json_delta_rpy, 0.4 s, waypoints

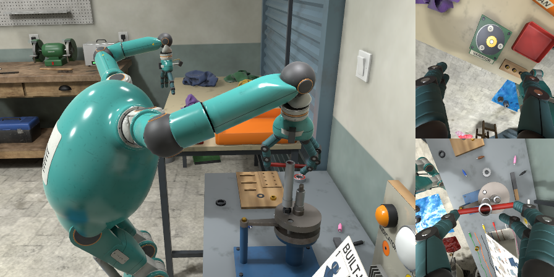R 343 -578 316, 13 22 -97, 79 -61 -3, 82, tips 0 -54 146, 12 56 146, -12 34 146. L 362 499 252, 1 0 -100, 0 -100 0, 126, tips 0 75 145, 12 -74 147, -12 -74 147. Base. Camera -145 -1251 726, 35 86 -38, 92 -39 -2

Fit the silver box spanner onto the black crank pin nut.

{"right": {"position": {"x": -1.6, "y": -1.8, "z": -5.5}, "rotation": {"roll": -0.5, "pitch": 0.1, "yaw": 0.0}, "grip": 0.54, "thumb": {"thumb_x": 0.0, "thumb_y": 15.9, "thumb_z": 0.1}, "index": {"index_x": 0.0, "index_y": -21.7, "index_z": 0.2}, "middle": {"middle_x": 0.0, "middle_y": -0.4, "middle_z": -0.1}}, "left": {"position": {"x": -0.1, "y": 0.1, "z": -0.1}, "rotation": {"roll": 0.2, "pitch": 0.5, "yaw": 0.0}}}
